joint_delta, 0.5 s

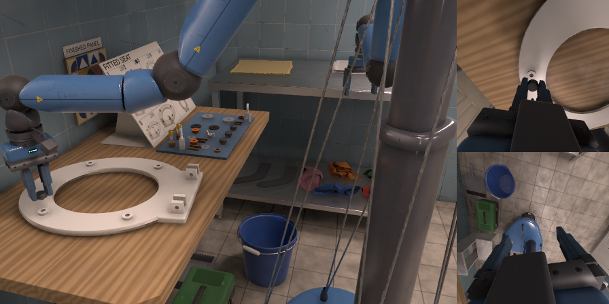R joints 50 -8 118 0 -110 -15, 270 -442 112, 0 0 -100, -57 -82 0, 94. L joints 51 28 64 0 -92 -52, 407 626 74, 0 0 -100, 0 -100 0, 22. Torso joints 831. Base. Camera -428 805 509, 68 -60 -42, -67 -75 -2

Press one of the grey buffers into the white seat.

L503508488500504497478 B500500500
